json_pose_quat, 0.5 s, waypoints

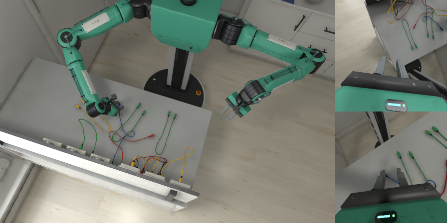R 511 -224 107, -58 29 -76, 45 89 0, 33. L 475 342 323, 27 -28 -92, -57 -82 9, 31. Base. Camera 1031 149 1468, -39 -7 -92, -30 95 6
{"right": {"position": [0.511, -0.224, 0.107], "rotation": [0.336, -0.216, -0.913, -0.080], "gripper": 0.033}, "left": {"position": [0.475, 0.342, 0.323], "rotation": [0.099, 0.938, -0.283, 0.175], "gripper": 0.031}, "base": [0.000, 0.000, 0.000]}

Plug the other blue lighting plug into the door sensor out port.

{"right": {"position": [0.499, -0.236, 0.107], "rotation": [0.342, 0.094, -0.934, 0.036]}}
